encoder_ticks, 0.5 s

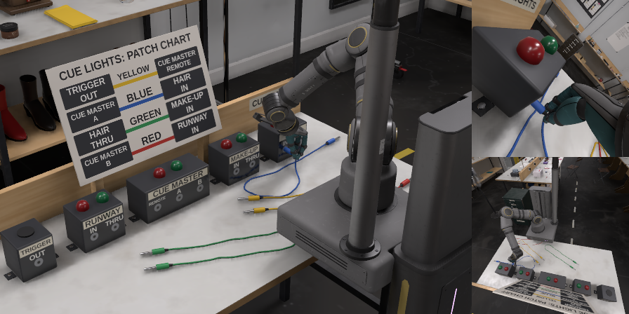R joints 51 52 50 115 90 -69 -35, 433 -138 40, 2 4 -100, -1 -100 -4, 0, tips 8 37 104, 19 44 106, 3 42 107. Torso joints 577. Base. Camera -845 1182 1120, 65 -56 -51, -65 -76 0
2623,2641,2618,3353,3072,1258,1648,0,8,37,104,19,44,106,3,42,107,577,0,0,2048

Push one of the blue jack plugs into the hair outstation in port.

2597,2660,2613,3311,3072,1250,1634,0,15,54,98,17,30,101,4,32,103,577,0,0,2048
